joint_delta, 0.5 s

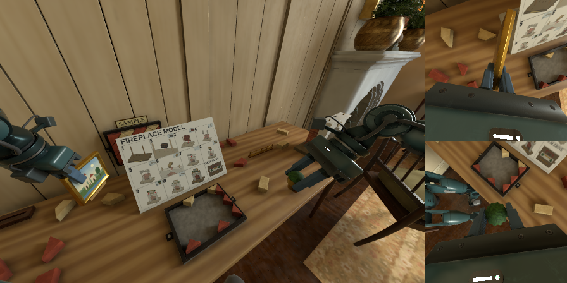R joints 97 64 -87 111 -58 72 -49, 412 -171 249, -3 59 -81, 100 6 1, 40. L joints 116 99 -94 130 -92 93 38, 343 409 247, 34 4 -94, 13 -99 0, 12. Torso joints 331. Base. Camera 119 11 532, 85 11 -52, 13 -99 0

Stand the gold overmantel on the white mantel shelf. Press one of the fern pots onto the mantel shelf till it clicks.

R500500500500500500500490 L476375516472612429259488 B500500500
